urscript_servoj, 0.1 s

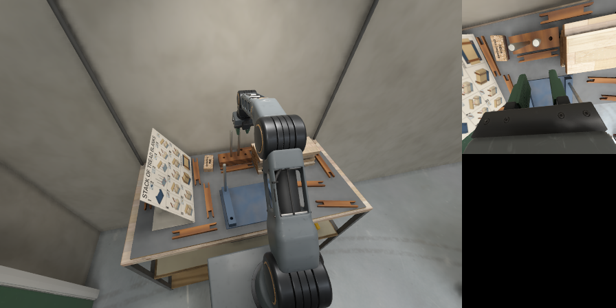R joints 4 42 68 1 57 -5, 665 -38 298, 23 0 -97, 1 -100 0, 36. Torso joints 588. Base. Head -12 46. Camera 19 150 817, 68 -14 -72, -20 -98 0
servoj([0.0675, 0.7261, 1.1933, 0.0163, 0.9922, -0.0856])
rq_move(159)
set_torso([0.588])
set_base([0.000, 0.000, 0.0000])
set_head([-0.2031, 0.7978])

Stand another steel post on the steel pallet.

servoj([0.0118, 0.9051, 0.9011, 0.0026, 1.1096, -0.0229])
set_base([0.000, 0.000, -0.0004])
